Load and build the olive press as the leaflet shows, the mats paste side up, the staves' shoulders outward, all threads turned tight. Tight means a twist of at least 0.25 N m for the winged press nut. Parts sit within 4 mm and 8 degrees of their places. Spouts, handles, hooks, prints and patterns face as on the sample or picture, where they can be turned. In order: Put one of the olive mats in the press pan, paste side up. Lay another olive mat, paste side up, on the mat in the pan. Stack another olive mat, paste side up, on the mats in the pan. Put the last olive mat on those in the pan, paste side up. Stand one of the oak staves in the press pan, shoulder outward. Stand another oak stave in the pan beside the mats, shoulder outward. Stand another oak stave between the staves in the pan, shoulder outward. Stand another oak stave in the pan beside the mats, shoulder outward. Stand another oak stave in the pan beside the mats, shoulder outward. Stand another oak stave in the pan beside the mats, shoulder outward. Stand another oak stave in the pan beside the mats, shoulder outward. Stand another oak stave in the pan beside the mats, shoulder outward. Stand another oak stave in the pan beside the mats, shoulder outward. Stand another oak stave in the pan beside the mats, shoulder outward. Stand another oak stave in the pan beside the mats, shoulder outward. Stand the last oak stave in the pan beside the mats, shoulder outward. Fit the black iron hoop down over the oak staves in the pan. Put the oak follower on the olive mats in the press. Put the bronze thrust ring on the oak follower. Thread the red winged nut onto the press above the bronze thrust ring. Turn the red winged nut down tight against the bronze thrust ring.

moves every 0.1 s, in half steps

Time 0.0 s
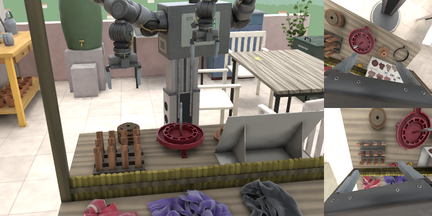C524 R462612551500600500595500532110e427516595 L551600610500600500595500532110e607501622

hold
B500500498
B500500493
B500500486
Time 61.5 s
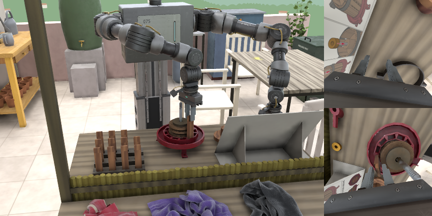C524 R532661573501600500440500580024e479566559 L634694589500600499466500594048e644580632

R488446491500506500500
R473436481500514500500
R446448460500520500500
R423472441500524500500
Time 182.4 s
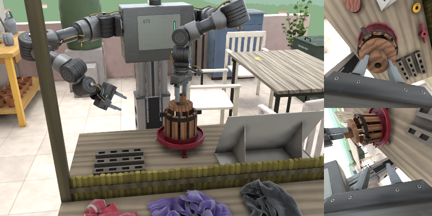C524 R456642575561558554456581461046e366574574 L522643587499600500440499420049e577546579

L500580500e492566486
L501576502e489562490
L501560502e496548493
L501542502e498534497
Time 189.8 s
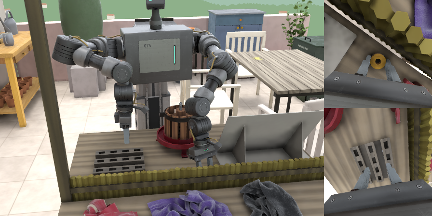C524 R462668540500600500508500400046e409574552 L545702520512597478412500452041e567600576

L500484500
L499466503500498500500
L496436516500494500500
L489416537500490500500
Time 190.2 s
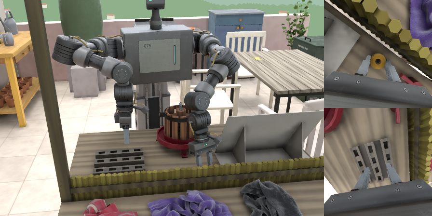C524 R462669540500600500508500400046e409574552 L545696521513597478413500450041e569596576

L484404551500488500500
L481406562500486500500e519422509
L478412569502486499500
L475414572502486499500
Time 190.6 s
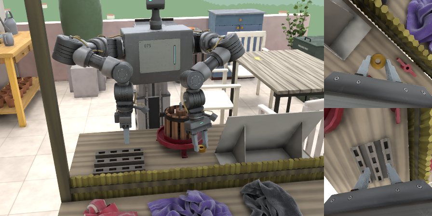C524 R462669540500600500508500400046e409574552 L541677533515597478418499443041e574580578

L475414575502486499500
L477414576500486500500e494414522
L477416579500486500500e486406527
L475418580502486499500e477400532
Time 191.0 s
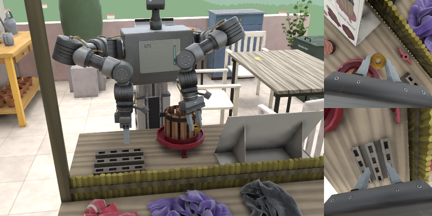C524 R462669540500600500508500400046e409574552 L536658550517596480425499434041e574564582

L473418581503486501500e478410534
L473420581503486501500e480418537
L473426585502486499500e473414546
L473430588502486499500e469418546
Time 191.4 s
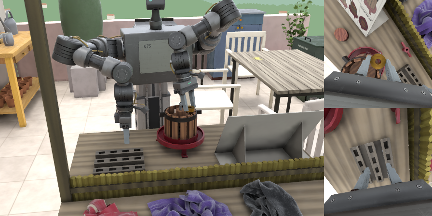C524 R462669540499600500508500400046e409574552 L530643566519597482431500427041e569547590

L468442595502486499500e470434541
L464460597503486501500e471456529
L469494585502488499500e465482511
L477522567500490500500e462504494
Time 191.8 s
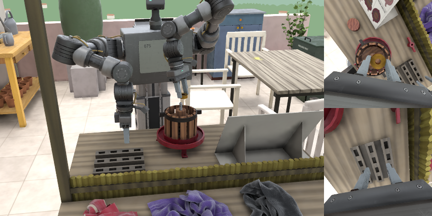C524 R462668540500600500508500400046e409574552 L525637582520597483437500422041e563537596

L486538539e472518484
L495534515e484520484
L499520503
hold
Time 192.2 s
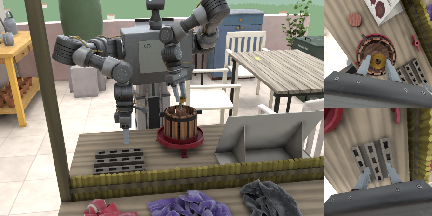C524 R462669540500600500508500400046e409574552 L523643587520597484439500421041e559540593

hold
hold
L499506503
L499514503
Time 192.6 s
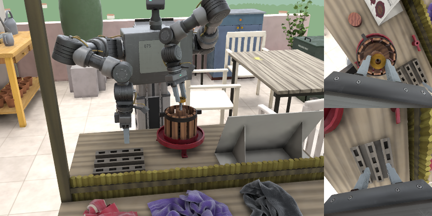C524 R462668540500600500508500400046e409574552 L523644587520597484439500421041e559541593

L499520503
L498524501
L498532501
L500538500
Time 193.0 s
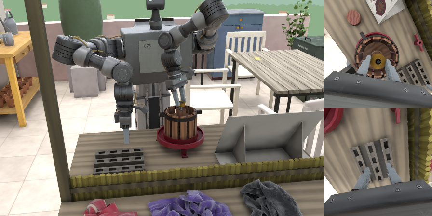C524 R462668540500600500508500400046e409574552 L523649587520597484439500421041e557545590

L500534500
L500526500500500500515
L501516502
hold
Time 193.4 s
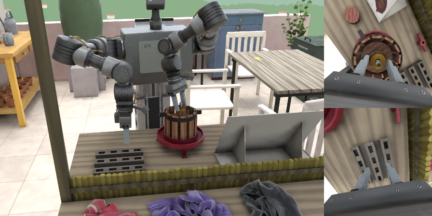C524 R462669540500600500508500400046e409574552 L523655587520597484439500421056e555549587

hold
hold
hold
R507486496 L500484500
R518472492 L505466497501498502500
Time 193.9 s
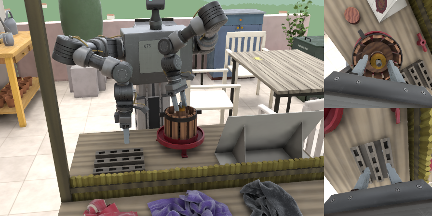C524 R463668540500600500508500400046e409573552 L523654587520597484439500421056e555549588

R549464476 L525448488504498502500
R578472463 L555442479506500506500e593458531
R599492451 L587456479506500510500e625470536
R606514447 L610478486506500510500
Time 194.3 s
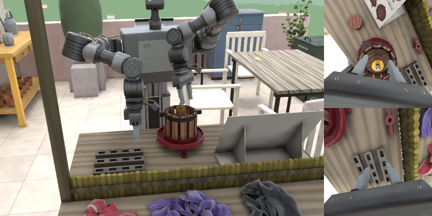C524 R476663533500600500508500400046e422571550 L532643584517598487440500420056e572541593

R604534448 L617500498508500509500
R598546450 L615512507508500509500
R591556454 L614518512508500509500
R586564457 L614520517508500509500e630534560
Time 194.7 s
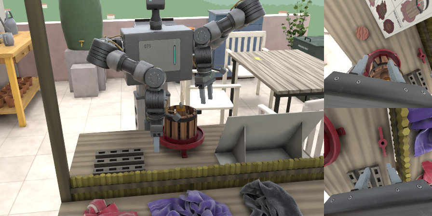C524 R496671523499600501508501400046e445579549 L555645584510599492440500420056e601546601

R576576463 L615520518508500509500
R559582470 L615518518507500508500
R533572481 L613514515507500508500
R511552491 L605508513507500508500
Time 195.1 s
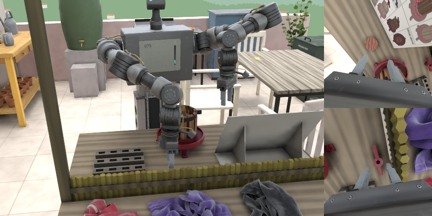C524 R508686517499600500508501400046e464592552 L579649588503600498439500420056e625554617

R499528498499500498500 L582504510506500506500e560524567
L554500505504500502500
R497502499 L526498501
L507500500500500500500
